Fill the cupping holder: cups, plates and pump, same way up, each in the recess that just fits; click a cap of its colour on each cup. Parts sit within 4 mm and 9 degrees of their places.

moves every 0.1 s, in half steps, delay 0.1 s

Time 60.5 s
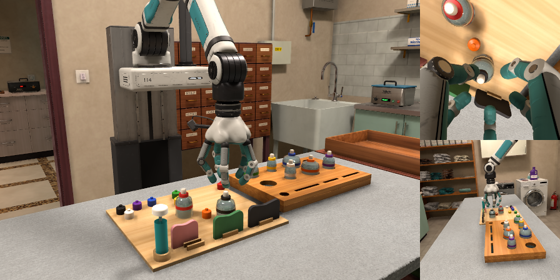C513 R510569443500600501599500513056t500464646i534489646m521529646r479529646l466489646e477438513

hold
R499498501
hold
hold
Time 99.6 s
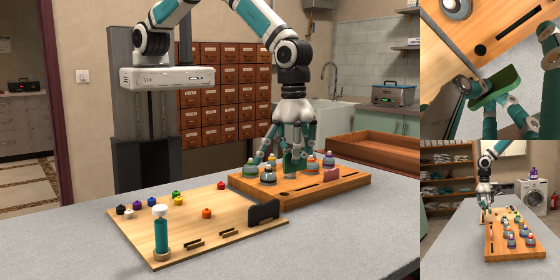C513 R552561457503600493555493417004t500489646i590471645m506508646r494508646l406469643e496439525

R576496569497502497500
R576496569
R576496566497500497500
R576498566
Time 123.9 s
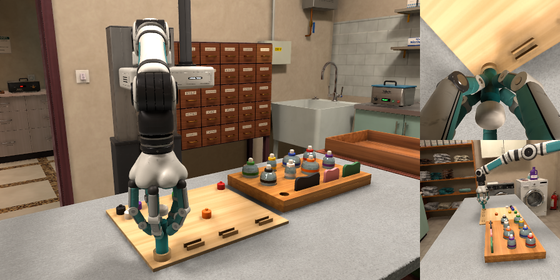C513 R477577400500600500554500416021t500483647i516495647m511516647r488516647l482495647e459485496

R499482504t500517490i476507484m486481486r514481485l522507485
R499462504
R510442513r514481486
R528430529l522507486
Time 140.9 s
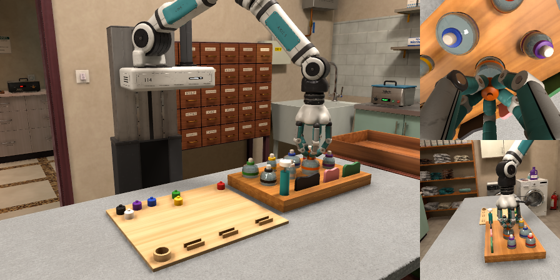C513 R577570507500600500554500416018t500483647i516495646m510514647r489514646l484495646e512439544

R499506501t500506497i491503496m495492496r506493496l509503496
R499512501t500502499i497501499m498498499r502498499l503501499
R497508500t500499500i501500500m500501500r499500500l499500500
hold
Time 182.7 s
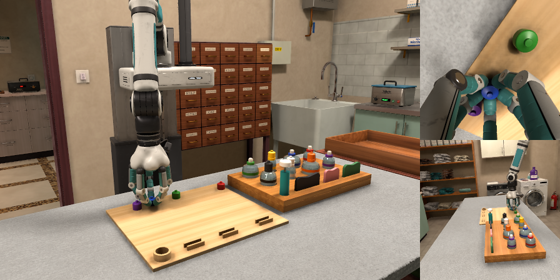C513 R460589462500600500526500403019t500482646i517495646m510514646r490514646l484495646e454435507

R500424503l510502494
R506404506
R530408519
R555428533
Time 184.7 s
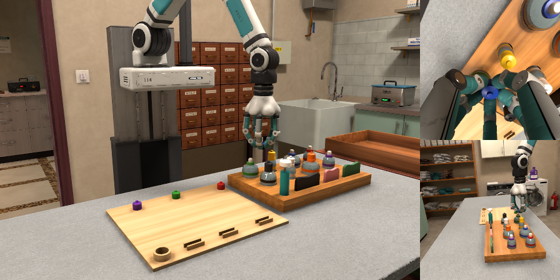C513 R539564507499600499528500404018t500482646i517495646m510514646r490514646l484494646e493418544

R589498553
R587502552500498497500
R572508545
R551512532
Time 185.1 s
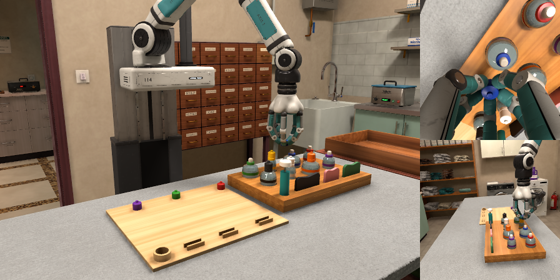C513 R561564521499600499529500404018t500482646i517495646m510514646r490514646l484494646e503422551

R525508517
hold
hold
hold
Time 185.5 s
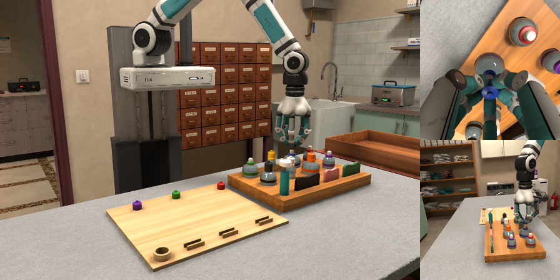C513 R567566524500600499529500404018t500482646i517495646m510514646r490514646l484494646e507426553

hold
Rt500509495r506490494l510502495
hold
hold
hold
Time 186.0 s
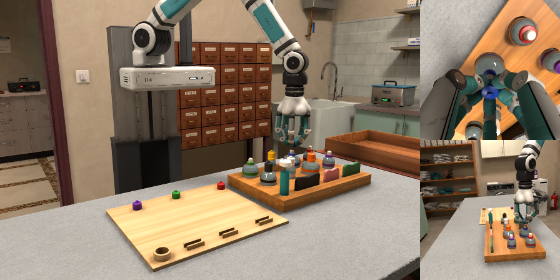C513 R567566524500600500529500404018t500482646i517495646m510514646r490513646l484494646e507426553

R496508499
R496518499501500501500
R497518500
R497514500
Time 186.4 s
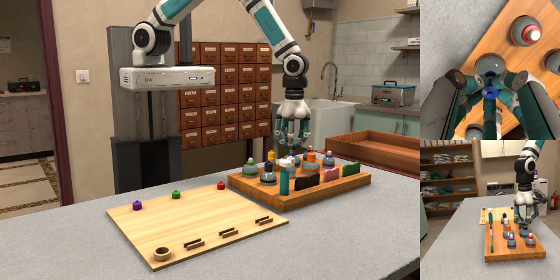C513 R566569524499600500529501404018t500482646i517495646m510514646r490513646l484494646e508427552

R496516501
R496518501
R499520501
R497528500
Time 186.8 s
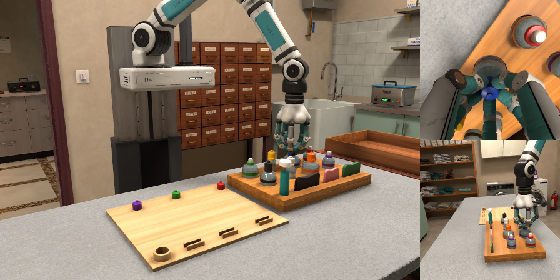C513 R566572524499600500529500404018t500482646i517495646m510513646r490513646l484494646e509429551

R496528501t500508496r508491494l510504494
hold
hold
R496502501
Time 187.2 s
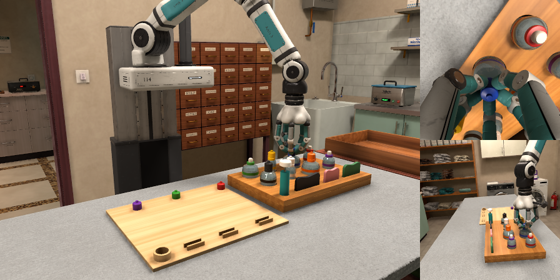C513 R566573523500600500529500404017t500482646i516495645m509513645r490512645l484494645e510431551

R496484501
R496484501
hold
R496492501
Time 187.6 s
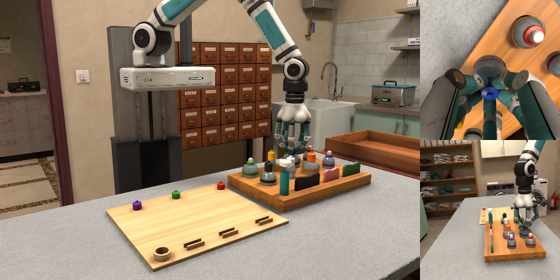C513 R566571524499600500529501404018t500482646i517495646m510513646r490513646l483494645e509429551

hold
R497496500
hold
R497502500t500504498i494502497m496495497r504495497l505502498
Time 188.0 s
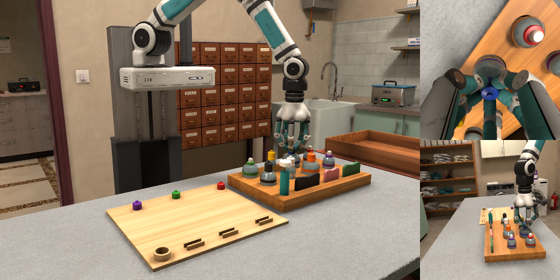C513 R566571524499600500529500404018t500482646i517495646m510513646r490513646l483494645e509429551

R497510500t500499500i499500500m500499500r500499500l501500500
R497510500i501500500m500501500r500501500l499500500
R499504501i501500500m501501500r500501500
Rt500500499l499500499
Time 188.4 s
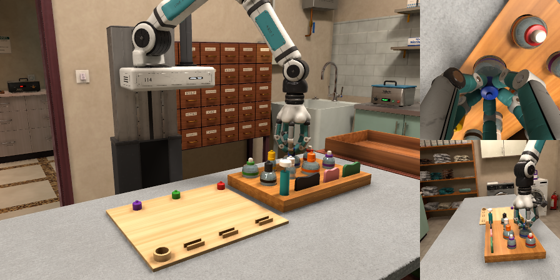C513 R566572523499600500529500404021t500480646i518494646m511514646r489514646l482494646e509430551

R496500501t500499500i501500500m501501500r499501500
Rt500495500i505498500m503504500r497504500l495499500
Rt500494500i506498500m504505500r496506500l494498501
Rt500496500i505498500l495499501
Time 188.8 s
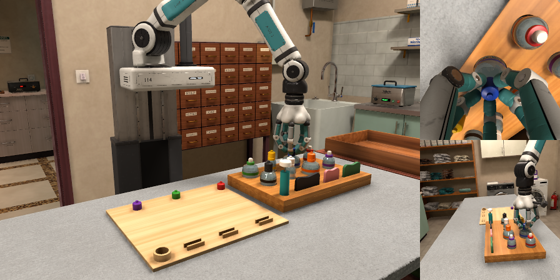C513 R566573523499600500529500404026t500478646i521494646m512516646r488516646l480493645e509430551

hold
hold
hold
R499470501m499500500r501499500
R493446499t500503499i495501498m496496498r504495498l505501498
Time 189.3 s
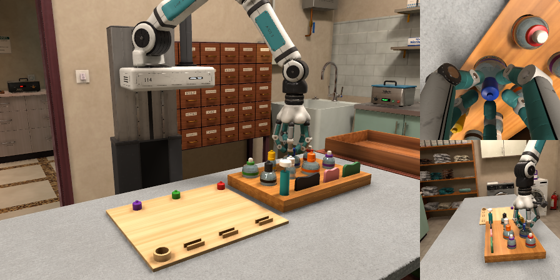C513 R566573523499600500529500404034t500475646i524492646m515520646r485520646l476492646e509430551

R465448484t500501500i500500501m499500500r500499500l500500501
R435464465i498501499m499498499r501498499l502500499
R420478455t500504499i495502498m497496498r503496498l505502498
R413490454t500500501i500500501m501501501r499502501l499500501
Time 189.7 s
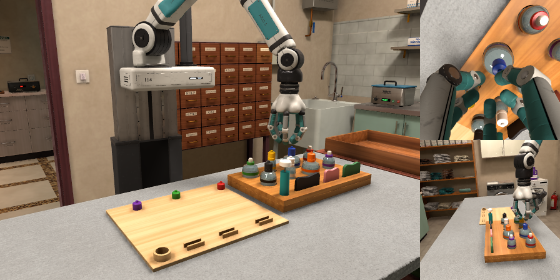C513 R561564521499600500529500404030t500476646i523493646m513518645r487518646l478493646e502422551

R411498452
R413500454i503499502
R413498454
R411498452
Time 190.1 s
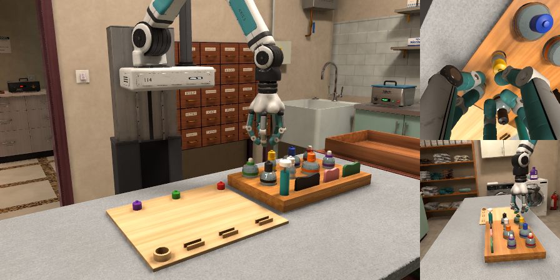C513 R540562509500600500529501404031t500476647i522493647m513519646r486519646l478493647e493417545

R411500452
R413504454
R414512455
R418524457
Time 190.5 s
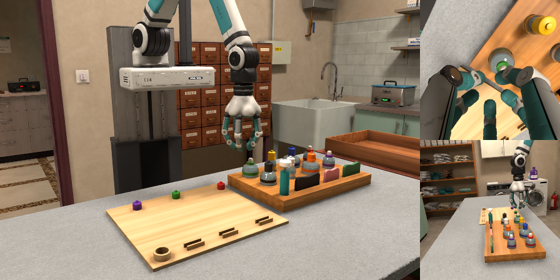C513 R521563498500600501529501404032t500476647i523493647m514519646r486520647l477493647e484414539

R437548467
R456570478
R479572490
R493558499
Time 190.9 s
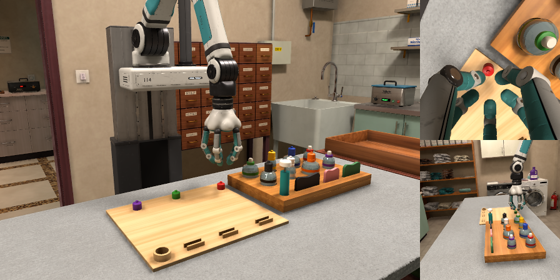C513 R508571491499600501529501404032t500476647i523493647m514519646r486520647l477493647e481420529

R497530503499500499500
hold
R496498501
hold
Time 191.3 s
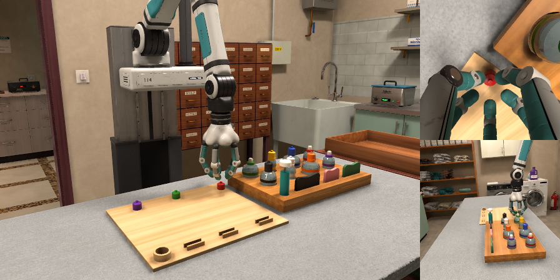C513 R507581490500600500529500404032t500476647i523493647m514519646r486520647l477493647e483426525

R499502499
R500518500
R499534501
R497536500
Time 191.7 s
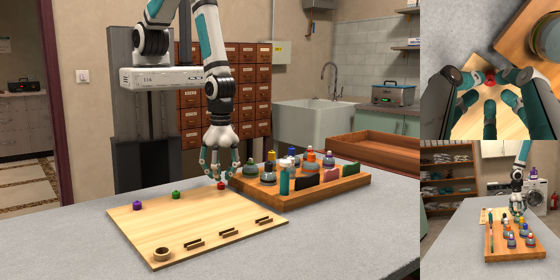C513 R507583490500600500529500404032t500476647i523493647m514519646r486520647l477493647e484427524

R496528501
R497514503
hold
Ri505498501
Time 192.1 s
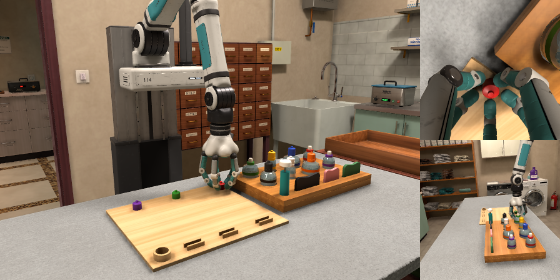C513 R507589490500600500529500404032t500476647i520494646m514519646r486520647l477493647e485432521

hold
R499500501t500502500i502499502m499499500r501499500l502500500
R499500501499500501500t500506500i499500502m497496500r503496500l505501500
hold
Rt500506500i497501501m497496500r503496500l505502500
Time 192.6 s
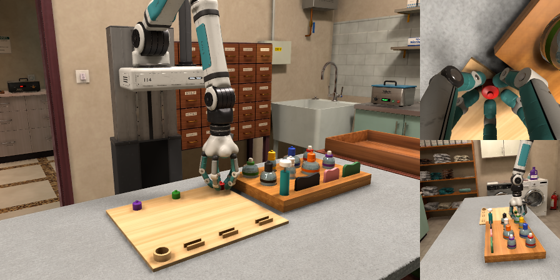C513 R507589490500600500529500404029t500478647i519494646m513518647r486519647l478493647e485432521

Rt500506500i496502500m497496500r503496500l505502500
Rt500504500i495502500m497496500r503495500l505502500
Rt500502499i498501499m499498499r502498499l503501499
Rt500505496i494502496m496494496r504494495l507502495
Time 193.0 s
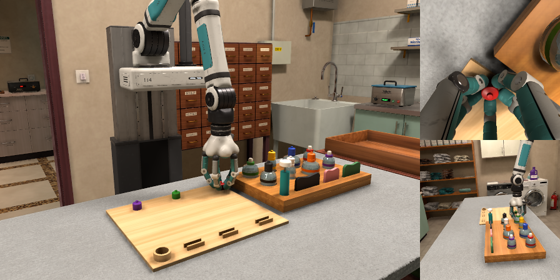C513 R507590490500600500529500404021t500483648i517495647m511515647r489516648l482494648e486432521

Rt500509495i489503493m493490493r507490493l512504493
Rt500510494i487504492m492489492r508488492l513504492
R497494500i488504493m492490493r507489493
R497478500t500509495i489504494
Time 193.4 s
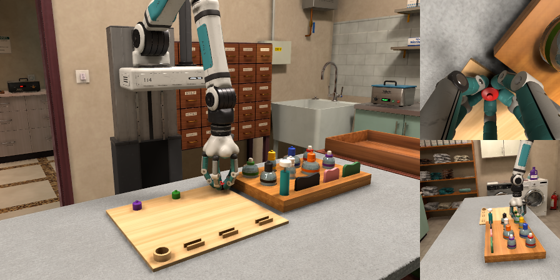C513 R507590490499600500529500404019t500484647i515495646m510514646r489515647l483494647e486432521

R499458501
R499430501
R501410504
R518410513
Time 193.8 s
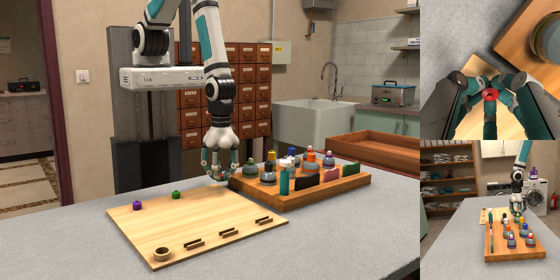C513 R507581490500600500529500404019t500484646i515495646m510514646r489515646l483494646e483425526

R539422526
R562448537
R576474546
R583490550
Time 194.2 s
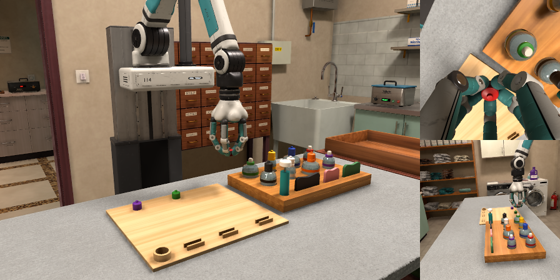C513 R513565494500600499529499404019t500484646i515495646m510514646r489515646l483494646e482415537

R584496552
R584498552
R582500552
R582498552
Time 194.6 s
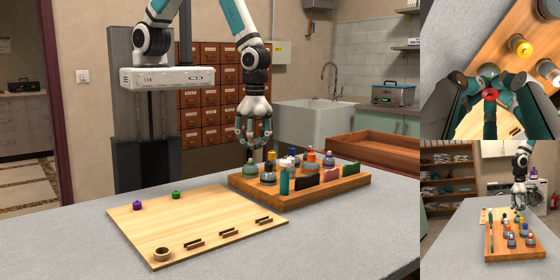C513 R535563507499600499529500404019t500484646i515495646m510514646r489515646l483494646e491416544

R583498550
R583498550
R583498550
R582498552
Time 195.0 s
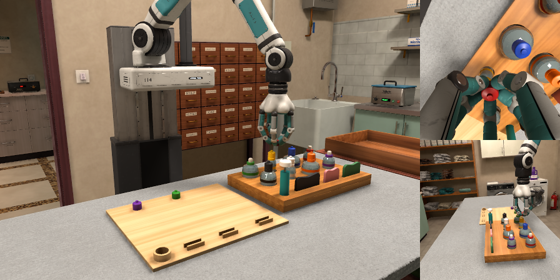C513 R552563516499600499529500404019t500484646i515495646m510514646r489515646l483494646e500420550

R582498552
R583500550
R580502550
R566508542
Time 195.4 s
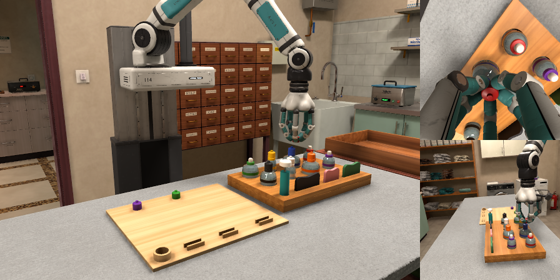C513 R570563528499600500529500404019t500484646i515495646m510514646r489515646l483494646e509426556

R546512530
R524508516
hold
hold
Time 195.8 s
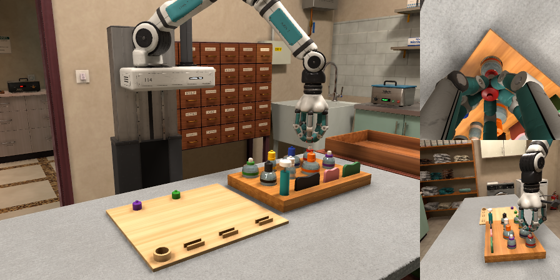C513 R584566536499600500529500404019t500484646i515495646m510514646r489515646l483494646e515432559

hold
R497508500501500499500
R499520501
R499520501501500499500i489503494m491491493l512505493
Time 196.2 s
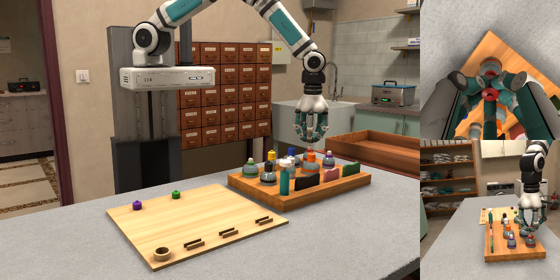C513 R584567536500600500529500404019t500484646i515495646m510514646r489515646l483494646e515433559

R499514501
R496514501
R496518501
R497522500
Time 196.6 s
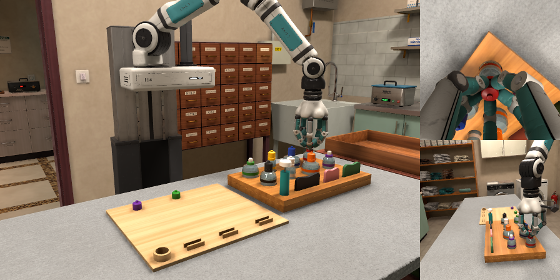C513 R585571536500600501529501404019t500484646i515495646m510514646r489515646l483495646e516435558

R497526500
R497526500i489504494m494490494
hold
hold
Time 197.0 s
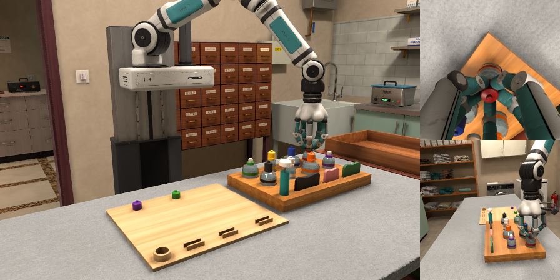C513 R585573536501600501529500404018t500484646i515495645m509514645r489515646l483494646e517437558

R494502500
R494484500
R497484500
R497486500
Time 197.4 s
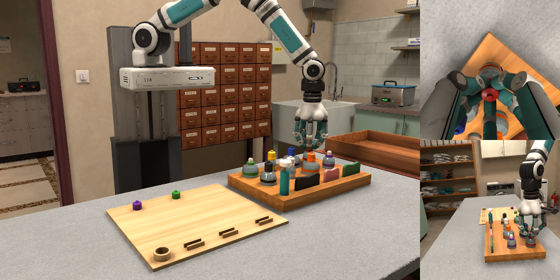C513 R584572536500600501529501404019t500484646i515495646m510514646r489515646l483494646e517436558

hold
hold
hold
R496506501t500506497i492503496m495493496r505492496l509503496
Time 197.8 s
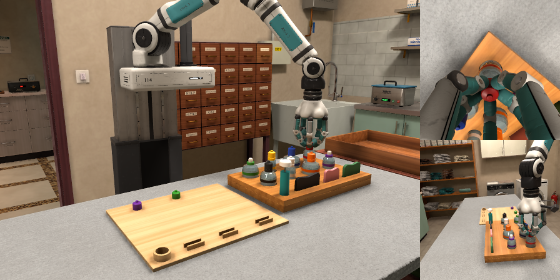C513 R584571536500600501529501404019t500484646i515495646m510514646r489515646l483495646e516435558

R496512501t500502499i498501499m498498499r502498499l503501499
R499508501t500499500i501500500m500501500r500501500l499500500
hold
Rt500499500m500500499r499501500
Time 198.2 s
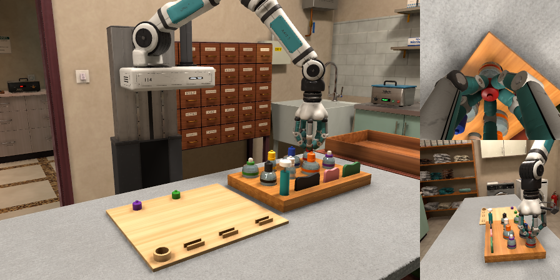C513 R584572536500600501529501404021t500483647i516494646m511515646r489516646l482494646e517436558

Ri501500500m501501500l499500500
Rt500497500i503499500m502503500r498502500l497499500
Rt500492500i507498500m504506500r496505500l493498500
Rt500493500l494498500
Rm502503500r498503500l497499500
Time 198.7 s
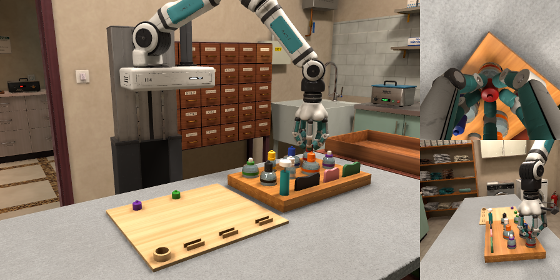C513 R584573536500600501529501404025t500481647i518494646m512517646r488518646l480494646e517436558

Rm501501501r499500500
hold
R497492500t500501500r501499500l501500500
R497468500t500502499i498501499m499498499r501498499l502501499
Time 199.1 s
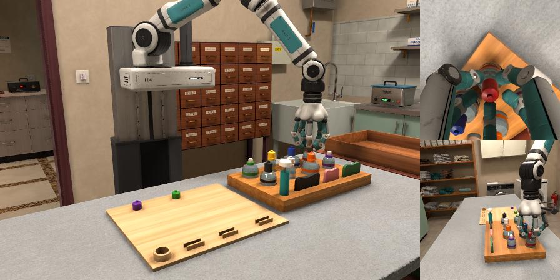C513 R584573536500600501529501404035t500475647i524492646m515521647r485521646l476492646e517436558

R490446498t500506498i493502497m496494497r504494497l507502497
R459448481t500501500i500500501m499499500r500499500l500500501
R424466460t500499501
R407482448i503499502l497499502
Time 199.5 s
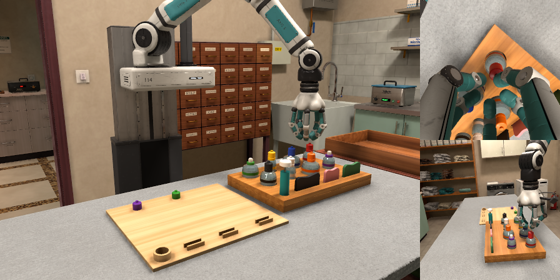C513 R579563533500600501529500404028t500478646i521493646m513518645r487518645l479493646e512429558

R403494447r499502501
R404498448
R404498448
R403498447
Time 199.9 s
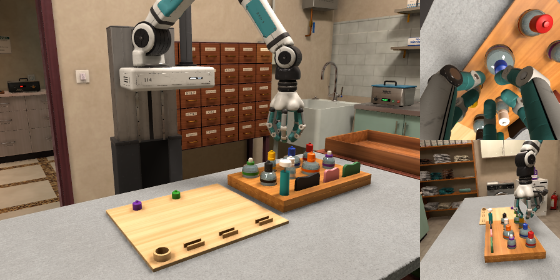C513 R558562521501600501529501404032t500476647i523493647m514519646r486520646l477493647e502421552

R403498447499500501500
R404498448
R404498448
R403498447
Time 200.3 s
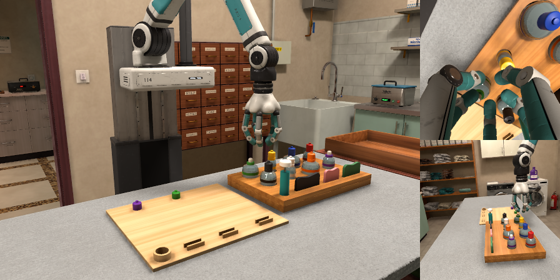C513 R537562509500600501529501404032t500476647i523493647m514519646r485520646l477493647e492416546

R402498448
R404498448
R404498448
R403498447499500501500
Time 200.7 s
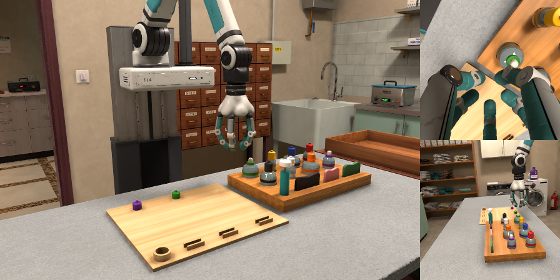C513 R516562497500600501529501404032t500476647i523493647m514519646r485520646l477493647e482413539

R403498447
R404500448
R404502448
R404508448
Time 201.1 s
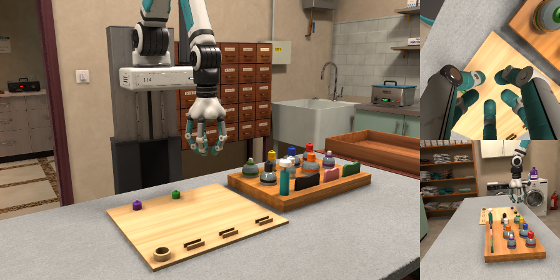C513 R495562485500600501529500404032t500476647i523493647m514519646r485520646l477493647e471412533

R409520450
R427548460499500501500
R447572471
R472576486
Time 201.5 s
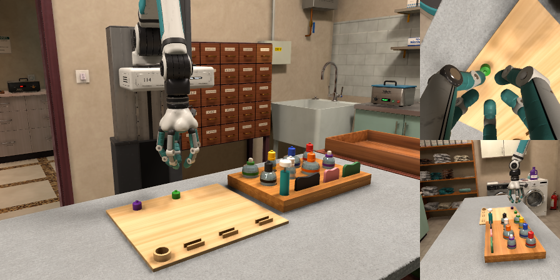C513 R479568475500600500529500404032t500476647i523493647m514519646r485520646l477493647e463417524

R492562497
R500534503
R500510503
hold
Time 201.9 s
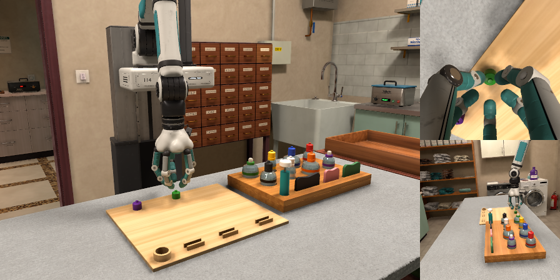C513 R475581473500600500529500404032t500476647i523493647m514519646r485520646l477493647e463426515

hold
R499516501
R499534501
R499538501
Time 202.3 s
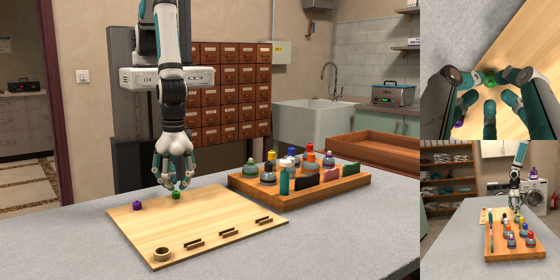C513 R475584474500600500529500404032t500476647i523493647m514519646r485520646l477493647e463428514

R499528501
R499514501
R499504501
hold
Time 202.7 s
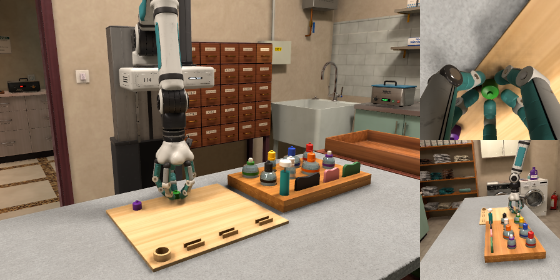C513 R475589473500600500529500404032t500476647i523493647m514519646r485520646l477493647e464433511

hold
Rt500502500i498501500m499499500r501499500l502501500
Rt500505500i495502500m497496500r503496500l505502500
Rt500505500l505502500
Rt500505500i494502500m497496500r503496500l506502500
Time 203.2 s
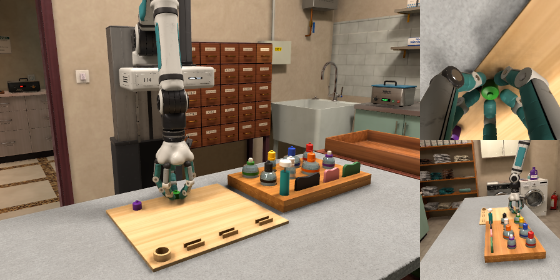C513 R475590474500600500529500404030t500478647i521493647m513518647r486519647l478493647e464433511

Rt500505500i494502500m497496500r503496500l506502500
Rt500505500i494502500m497496500r503496500l506502500
Rt500502499i497501498m499498499r501499499l503501498
Rt500504497i493502495m496495496r504495496l507502495
